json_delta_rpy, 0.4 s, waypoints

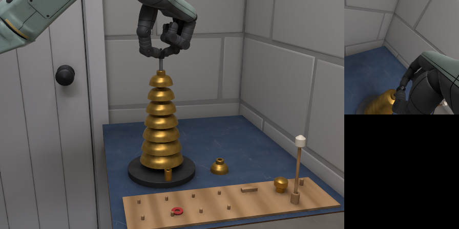R 598 -7 267, -5 14 -99, 94 35 0, 2, tips 23 39 129, 25 68 130, 8 54 75, -13 52 67. Base. Camera 411 -748 400, 26 91 -32, 96 -27 0

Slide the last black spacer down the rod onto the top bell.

{"arm": {"position": {"x": -1.6, "y": 2.1, "z": -11.2}, "rotation": {"roll": 8.6, "pitch": 3.3, "yaw": 0.3}, "grip": 0.00, "thumb": {"thumb_x": 0.3, "thumb_y": 8.0, "thumb_z": -3.3}, "index": {"index_x": 1.5, "index_y": -8.6, "index_z": -4.9}, "middle": {"middle_x": 0.0, "middle_y": -0.4, "middle_z": 0.7}, "ring": {"ring_x": 0.0, "ring_y": 0.1, "ring_z": 0.0}}}
